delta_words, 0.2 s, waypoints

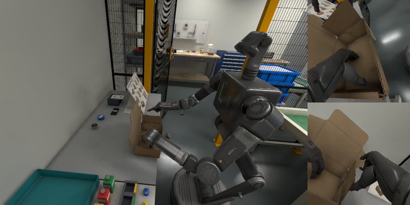R 39 564 814, -59 81 2, -81 -59 4, 68, tips 14 -8 124, 15 105 124, 7 44 74, -10 40 66, -21 39 60. L 9 707 649, -2 100 1, 17 1 -99, 86, tips 15 4 125, 20 -96 126, 3 -99 125, -12 -99 121, -28 -98 105. Base. Camera 1523, 3 49 87, 100 -5 0

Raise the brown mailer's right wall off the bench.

R left 6 down 12 near 38 tipaway 0 close 1t502500501i500500500m500500500r500500500l500500500 L right 4 down 14 near 3 tipnear 1 tipright 1 close 15t500487502i500506501m501505501r500500500l500500500 B500500500
